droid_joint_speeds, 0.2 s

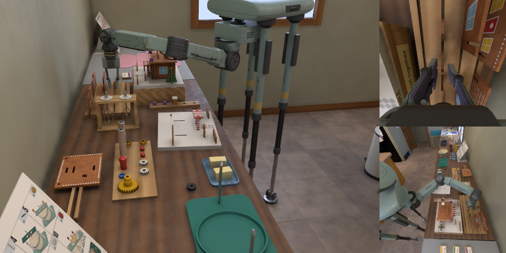R joints -10 109 92 78 71 92 51, 736 -293 92, 0 0 -100, 88 -48 0, 24. Torso joints 602. Base. Camera 1472 1233 678, -56 -69 -45, -78 63 1

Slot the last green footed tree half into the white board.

[0.00, -0.07, 0.06, 0.04, 0.06, -0.08, -0.02, 0.80, 0.000, 0.000, 0.000, 0.00]
